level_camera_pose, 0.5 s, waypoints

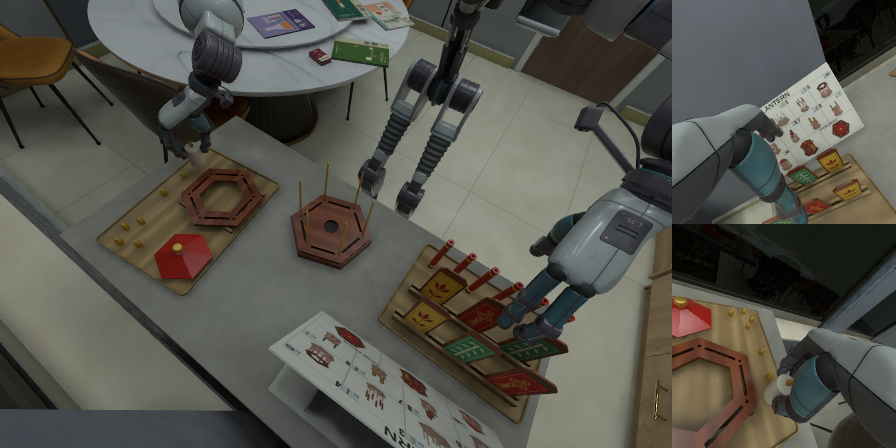R -329 611 597, -1 100 0, -95 -1 -33, 31, tips 22 31 153, 33 83 154, 9 82 154. L 320 394 160, 0 100 0, 57 0 82, 119, tips 22 14 152, 30 -130 154, 6 -130 154. Base. Camera 704, 8 85 53, 100 -9 0
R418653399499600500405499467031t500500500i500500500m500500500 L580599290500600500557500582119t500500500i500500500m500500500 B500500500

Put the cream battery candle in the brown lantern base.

R455626381499600500405499470016t501507498i500497499m500497499
